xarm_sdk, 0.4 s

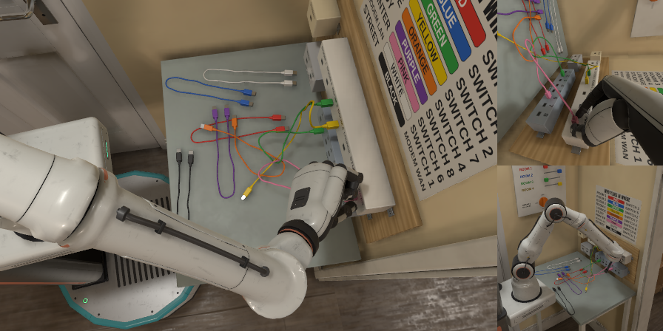R 675 -157 244, 76 -8 -65, 15 99 5, 4, tips 21 49 176, 22 86 178, 9 62 98, -14 57 89, -31 56 79. Camera 451 -270 920, 7 32 -95, 97 -24 -1
arm.set_servo_cartesian([674.6, -157.4, 243.8, 175.7, 49.4, 168.2])
arm.set_gripper_position(26)
arm.move_thumb(21.2, 48.5, 176.3)
arm.move_index(22.0, 85.7, 178.4)
arm.move_middle(8.9, 62.3, 97.5)
arm.move_ring(-14.0, 56.6, 88.6)
arm.move_little(-31.0, 56.5, 79.2)

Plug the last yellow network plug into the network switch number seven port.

arm.set_servo_cartesian([647.3, -154.6, 264.4, 176.0, 48.6, 167.0])
arm.set_gripper_position(21)
arm.move_thumb(21.4, 48.7, 176.4)
arm.move_index(21.9, 84.3, 178.5)
arm.move_middle(9.1, 62.1, 105.9)
arm.move_ring(-14.0, 57.2, 93.0)
arm.move_little(-29.8, 55.9, 83.8)
